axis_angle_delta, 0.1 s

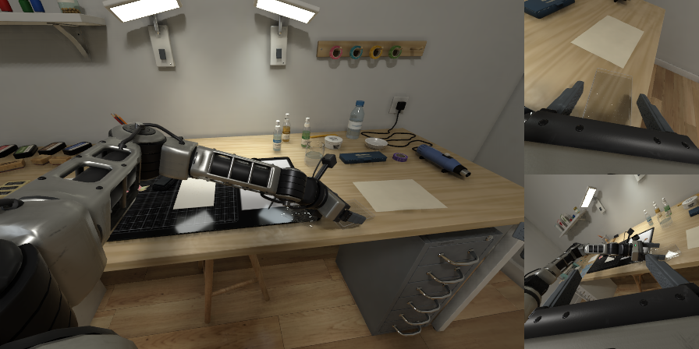R 396 -75 227, 24 97 -7, 88 -25 -40, 110. L 589 144 32, 72 -41 -55, -50 -87 0, 91. Camera 112 54 399, 68 51 -52, 60 -80 0

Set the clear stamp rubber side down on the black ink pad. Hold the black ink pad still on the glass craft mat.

right position: 0.0 0.0 -0.1
left position: -0.9 1.9 2.3; rotation: 0.00 0.00 1.00 5.0; gripper: 11.0
